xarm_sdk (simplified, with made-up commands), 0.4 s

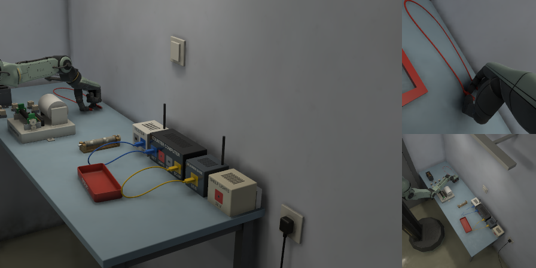R 574 533 0, 17 -5 -98, 64 77 7, 0, tips 22 41 129, 25 65 131, 8 53 76, -14 50 68. Base. Camera 656 -1664 747, 16 92 -36, 99 -16 4
arm.set_servo_cartesian([574.2, 533.4, -0.3, 175.9, 9.7, 139.7])
arm.set_gripper_position(0)
arm.move_thumb(21.7, 41.3, 128.6)
arm.move_index(24.8, 64.8, 130.8)
arm.move_middle(8.2, 53.3, 76.2)
arm.move_ring(-13.6, 50.4, 68.2)
base.move(0.0, 0.0, 0.0)

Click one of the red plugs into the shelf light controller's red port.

arm.set_servo_cartesian([574.2, 532.6, 14.1, 176.0, 9.8, 139.7])
arm.set_gripper_position(2)
arm.move_thumb(26.8, 69.5, 110.5)
arm.move_index(30.8, 39.8, 111.8)
arm.move_middle(8.2, 54.1, 76.9)
arm.move_ring(-13.6, 51.6, 68.2)
